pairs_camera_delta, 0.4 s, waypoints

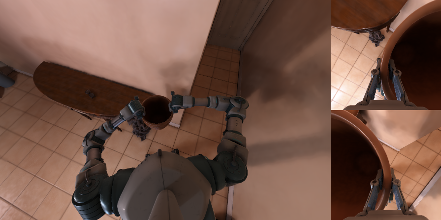R 51 -2 852, -8 22 97, 98 -15 12, 13. L -175 32 830, -4 22 97, 98 -18 8, 13. Base. Head -10 62. Camera 1645, 0 -46 -89

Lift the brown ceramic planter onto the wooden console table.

R: position x=+2 y=-37 z=-73 rotation rx=+0.4 ry=+2.4 rz=-0.7 grip=-13 | L: position x=+0 y=-36 z=-75 rotation rx=-0.1 ry=-0.7 rz=+0.9 grip=-13
